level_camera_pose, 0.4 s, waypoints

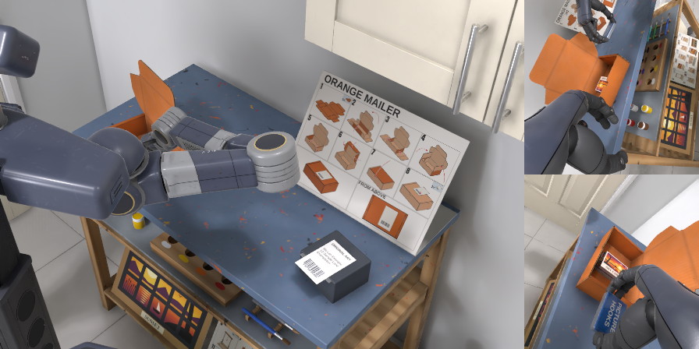R -255 1142 1263, 5 100 4, -53 0 85, 55, tips 15 11 125, 24 81 125, 6 82 125, -10 43 56, -22 42 51. L -609 1123 1334, 6 97 24, -100 8 -5, 40, tips 15 -20 124, 23 -74 125, 6 -75 125, -10 -40 66, -21 -39 60. Base. Camera 2039, 0 68 74, 100 0 0
R436785566505600504447500585055t500500500i500500500m500500500r500500500l500500500 L348781584506597524400508495040t500500500i500500500m500500500r500500500l500500500 B500500500

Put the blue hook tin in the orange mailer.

R416789597506600504442500582040t501515498i500492499m500493498 L348781584507597524400508496040i501501501
